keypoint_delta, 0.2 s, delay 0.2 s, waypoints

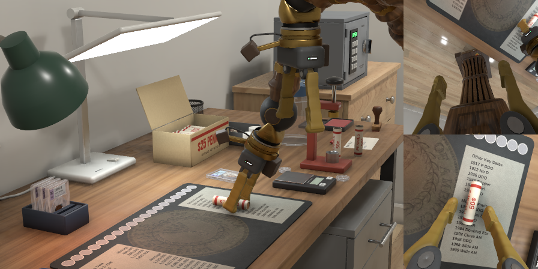R 65 472 1309, -37 91 20, 47 -1 88, 50. L 156 252 1086, 0 100 0, -30 0 95, 100. Camera 496, -1 25 97, 100 2 0

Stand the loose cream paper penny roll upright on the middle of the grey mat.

R500500500519500536480501464 L500500501499499500499499500
